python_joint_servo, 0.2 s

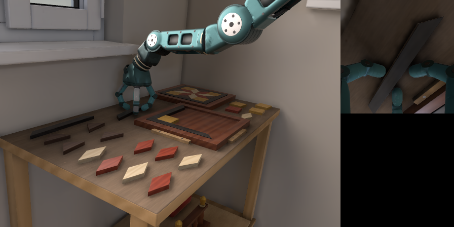R joints -22 39 42 15 -44 157, 598 230 2, 0 0 -100, -79 -61 0, 44, tips 0 -30 137, 26 15 136, -26 15 136. Torso joints 731. Base. Camera -275 598 308, 83 -47 -30, -47 -88 8
arm.servo_j([-0.383, 0.688, 0.739, 0.258, -0.761, 2.737])
arm.gripper.move(0.044)
arm.move_thumb(0.000, -0.030, 0.137)
arm.move_index(0.026, 0.015, 0.136)
arm.move_middle(-0.026, 0.015, 0.136)
torso.move(0.731)
base.move(0.000, 0.000, 0.000)

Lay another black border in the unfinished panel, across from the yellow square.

arm.servo_j([-0.383, 0.694, 0.713, 0.264, -0.742, 2.729])
arm.move_thumb(0.000, -0.031, 0.137)
arm.move_index(0.026, 0.016, 0.136)
arm.move_middle(-0.027, 0.015, 0.136)
